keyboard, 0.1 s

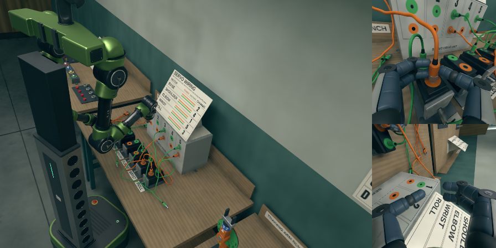R -151 1040 1525, -25 46 85, -26 -88 39, 30, tips 0 -24 129, 12 23 130, -12 23 131. L -292 1253 1554, 99 14 5, 6 -2 -100, 11, tips 0 15 127, 12 -13 129, -12 -14 130. Base. Camera 1359, 7 59 81, 99 -11 0

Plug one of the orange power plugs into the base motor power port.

L> d1 f4 x11
